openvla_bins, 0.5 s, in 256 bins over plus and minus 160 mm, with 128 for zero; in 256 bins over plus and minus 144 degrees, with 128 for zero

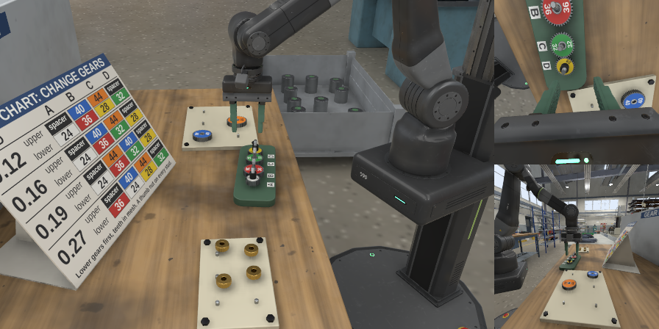R 1 -91 1026, 0 86 51, -100 -3 4, 51. Camera 529, 0 -86 -50

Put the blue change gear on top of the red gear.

55 105 179 128 128 128 144
